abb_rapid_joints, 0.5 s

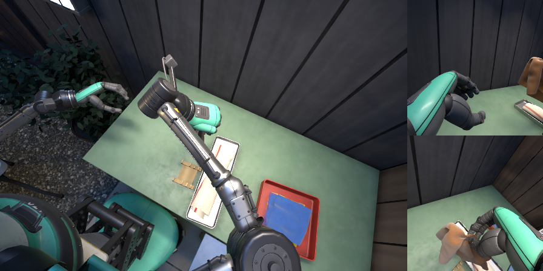R joints 93 50 -79 116 56 -111 121, 499 -204 1074, 17 10 -98, 48 -87 -1, 0, tips 15 41 123, 24 54 125, 6 53 124, -10 43 56, -22 41 51. L joints 0 42 -8 125 64 -32 24, 470 112 991, 24 -76 -60, -91 4 -41, 37, tips 15 -21 124, 21 -72 126, 4 -73 125, -13 -74 122, -28 -76 109. Torso joints 286. Base. Camera 238 -305 1560, 41 15 -90, 45 -89 5
T_ROB_R: MoveAbsJ [93.3,49.6,-78.9,115.7,55.9,-111.1,121.0], vmax, fine, tool0;
T_ROB_R: g_MoveTo 0.0;
T_ROB_R: Set_thumb [14.9,41.0,122.7];
T_ROB_R: Set_index [23.8,54.1,125.2];
T_ROB_R: Set_middle [5.6,53.3,124.3];
T_ROB_R: Set_ring [-10.1,42.7,56.2];
T_ROB_R: Set_little [-21.9,41.5,50.7];
T_ROB_L: MoveAbsJ [-0.4,41.8,-7.7,125.2,63.5,-32.3,24.0], vmax, fine, tool0;
T_ROB_L: g_MoveTo 37.0;
T_ROB_L: Set_thumb [14.9,-20.6,124.3];
T_ROB_L: Set_index [20.9,-72.4,125.9];
T_ROB_L: Set_middle [3.8,-72.9,125.0];
T_ROB_L: Set_ring [-12.6,-73.6,121.5];
T_ROB_L: Set_little [-27.6,-76.0,109.2];
Set_torso [286.0];
Set_base [0.0,0.0,0.0];

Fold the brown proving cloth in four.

T_ROB_R: MoveAbsJ [105.1,31.9,-90.9,100.7,67.6,-115.0,145.1], vmax, fine, tool0;
T_ROB_R: Set_thumb [17.0,52.0,118.6];
T_ROB_R: Set_index [22.1,48.1,122.7];
T_ROB_R: Set_middle [5.7,48.4,121.8];
T_ROB_R: Set_ring [-10.6,42.1,56.7];
T_ROB_R: Set_little [-21.6,41.5,50.7];
T_ROB_L: MoveAbsJ [-6.0,32.1,-7.5,123.4,62.4,-25.5,29.3], vmax, fine, tool0;
T_ROB_L: Set_thumb [14.9,-20.4,124.5];
T_ROB_L: Set_index [20.9,-72.9,126.0];
T_ROB_L: Set_middle [3.9,-72.6,125.2];
T_ROB_L: Set_ring [-12.6,-74.2,121.5];
T_ROB_L: Set_little [-27.5,-76.4,109.2];
Set_base [0.1,-0.1,0.0];
